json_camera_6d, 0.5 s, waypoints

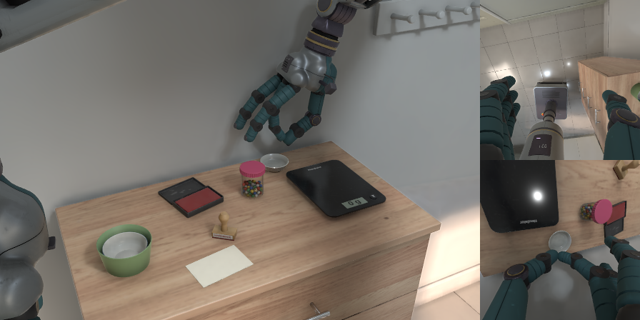R 118 -70 1345, -33 87 36, -87 -14 -47, 0, tips 0 -18 233, 37 116 235, 0 6 230, -37 116 235. L -223 220 503, 1 86 50, -26 -48 84, 202, tips 0 120 232, 37 -117 234, 0 -117 234, -37 -117 234. Camera 713, -1 -86 -50
{"right": {"position": [0.118, -0.070, 1.345], "rotation": [0.361, 0.472, -0.805, -0.871, -0.139, -0.472], "gripper": 0.000, "thumb": [0.000, -0.018, 0.233], "index": [0.037, 0.116, 0.235], "middle": [0.000, 0.006, 0.230], "ring": [-0.037, 0.116, 0.235]}, "left": {"position": [-0.223, 0.220, 0.503], "rotation": [-0.967, 0.137, -0.217, -0.256, -0.483, 0.837], "gripper": 0.202, "thumb": [0.000, 0.120, 0.232], "index": [0.037, -0.117, 0.234], "middle": [0.000, -0.117, 0.234], "ring": [-0.037, -0.117, 0.234]}}

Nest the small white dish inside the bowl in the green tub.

{"right": {"position": [0.118, -0.070, 1.345], "rotation": [0.361, 0.471, -0.805, -0.871, -0.139, -0.472], "gripper": 0.009, "thumb": [0.000, -0.015, 0.232], "index": [0.037, 0.116, 0.235], "middle": [0.000, 0.023, 0.234], "ring": [-0.037, 0.116, 0.235]}, "left": {"position": [-0.223, 0.220, 0.503], "rotation": [-0.966, 0.136, -0.218, -0.257, -0.484, 0.837], "gripper": 0.202, "thumb": [0.000, 0.120, 0.232], "index": [0.037, -0.117, 0.234], "middle": [0.000, -0.117, 0.234], "ring": [-0.037, -0.117, 0.234]}}
